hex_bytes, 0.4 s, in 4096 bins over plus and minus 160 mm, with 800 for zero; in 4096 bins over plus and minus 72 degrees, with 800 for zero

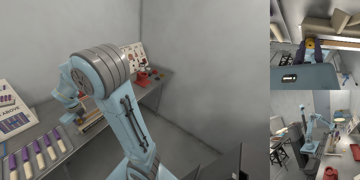R -307 471 333, -1 100 0, 38 0 92, 25. Base. Camera 550, 0 62 78, 100 0 0

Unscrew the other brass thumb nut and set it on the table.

8707CF8007FA803392FFF800800800
